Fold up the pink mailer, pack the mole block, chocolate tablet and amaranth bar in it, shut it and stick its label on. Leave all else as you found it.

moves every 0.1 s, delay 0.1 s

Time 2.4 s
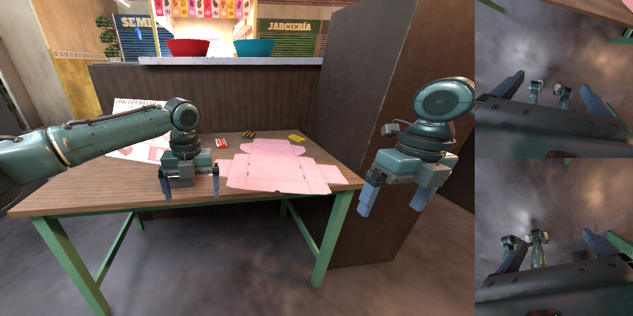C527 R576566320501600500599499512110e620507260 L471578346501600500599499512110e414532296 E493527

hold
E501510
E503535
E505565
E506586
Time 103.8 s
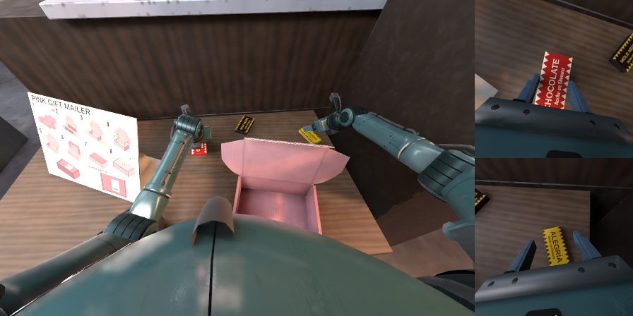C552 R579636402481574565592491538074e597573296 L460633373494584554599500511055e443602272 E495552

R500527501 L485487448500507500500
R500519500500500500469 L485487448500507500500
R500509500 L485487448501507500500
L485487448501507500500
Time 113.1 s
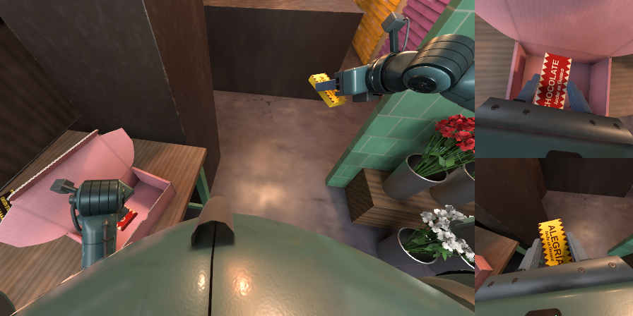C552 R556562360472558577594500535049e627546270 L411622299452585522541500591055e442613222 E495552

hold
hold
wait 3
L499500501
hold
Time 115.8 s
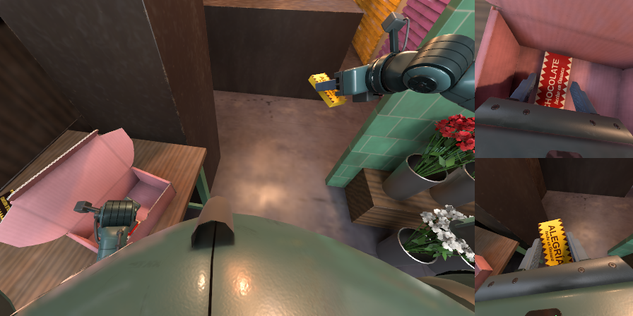C552 R556562360472558577594500535049e627546270 L405645301452585521540500592068e441612216 E495552

L501452500500500501516e494502514
L507449498e498502516
L511452497502500503500e501502515
L504454503506501508500e501502513
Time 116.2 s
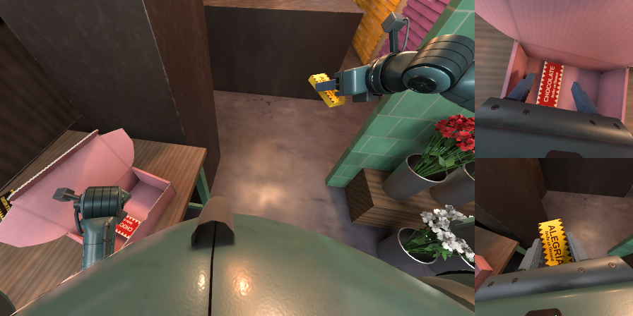C552 R556563360472558577594500535049e627546270 L407625300451584522540500592082e440613222 E495552

L494456511509502513500e504502512
L488456516510503515500e499501513
L486456517511503515500
L485455517511503516500
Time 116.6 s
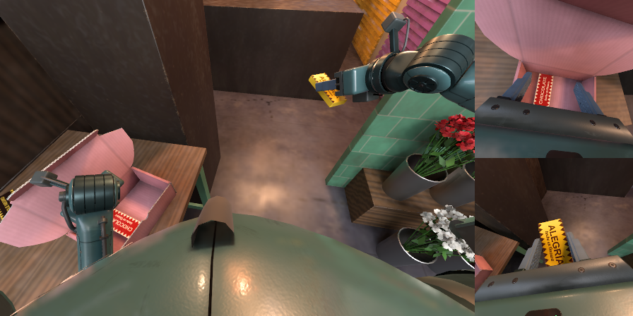C552 R556562360472558577594500535049e627546270 L405607305438571534544496590084e438613227 E495552

L484454517511503516500
L482454518510503516500
L480454519510503515500e475496518
L478454519510503515500e472494519
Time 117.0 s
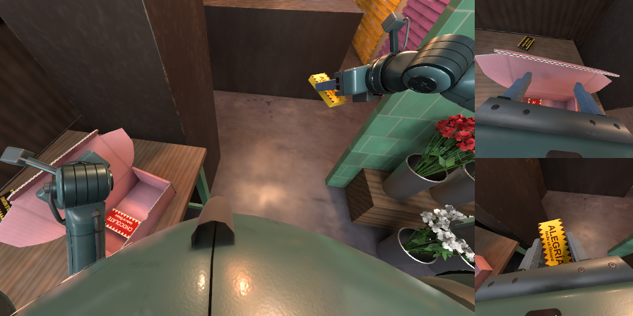C552 R556562360472558577594500535049e627546270 L398587312426549546549493587084e430613235 E495552

L476454520510503515500e472493518
L474456520509503514500e473492518
L472457520508502513500e473490517
L468460520508502513500e472488514
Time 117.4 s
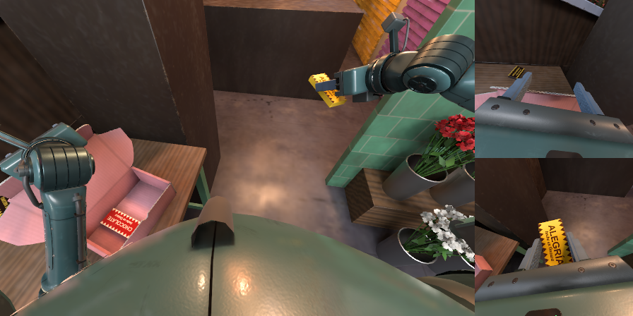C552 R556562360472558577594500535049e627546270 L387568321420526554554492584084e418609243 E495552

L464464520507502512500
L459470520505503510500
L456475519504503508500
L452482518504502507500e472486499
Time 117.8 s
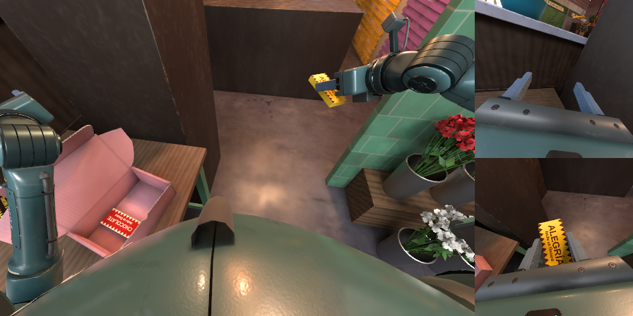C552 R556562360472558577594500535049e627546270 L371553329419508558558493581084e407603247 E495552

L450489516503501506500e474486496
L447494514502501505500e476486495
L446497512501502504500e477485495
L445500509499502502500e477484495
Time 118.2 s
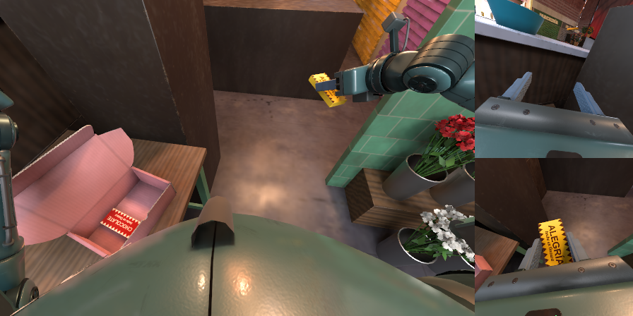C552 R556562360472558577594500535049e627546270 L350549336420499559559495580084e396597245 E495552

L445502506e478483495
L445506500497501499500
L446512495496501497500
L452522488495501495500
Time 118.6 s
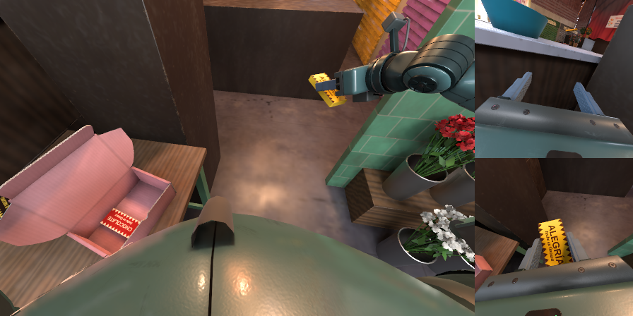C552 R556562360472558577594500535049e627546270 L327549337421500561561498579084e387590243 E495552

L459532484494500494500
L469542483493500493500
L478548484493500492500e496498479
L485553486492500491500
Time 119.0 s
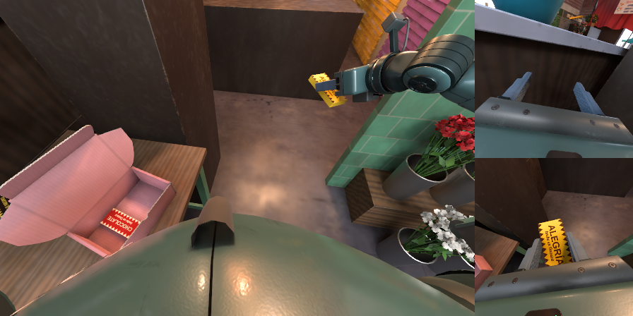C552 R556562360472558577594500535049e627546270 L311563331422512561561499579084e384588235 E495552

L488554487491500490500
L492555488490500489500
L494555488490500488500
L495555489489500487500
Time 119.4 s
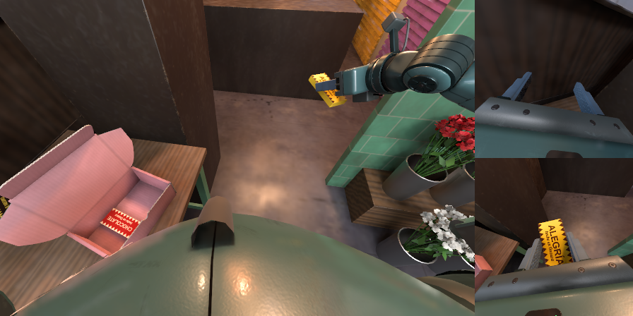C552 R556562360472558577594500535049e627546270 L307586326425531558561500579084e383587230 E495552

L496555489489500486500
L497554490489500486500
L498554490489500486500e493492504
L498554490488500486500
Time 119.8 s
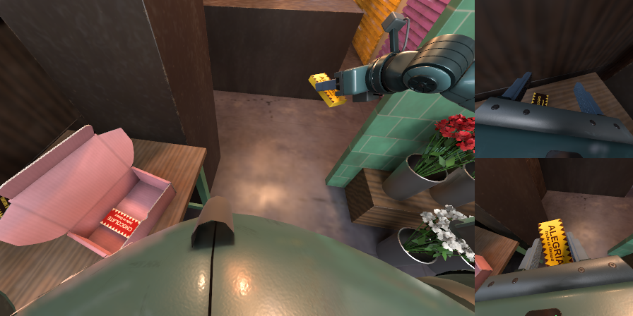C552 R556562360472558577594500535049e627546270 L305609322434554552562500579084e381585230 E495552

L499553490488500485500
L500542493491500488500
L500528495494500492500
L501515497497500496500
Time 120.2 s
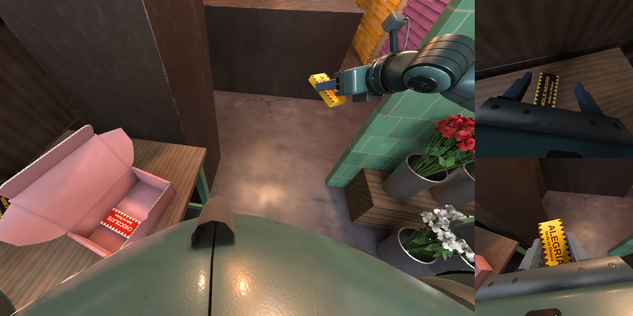C552 R556562360472558577594500535049e627546270 L305629318445572543562500579084e380583236 E495552

L500505499499500498500
hold
hold
L496513502
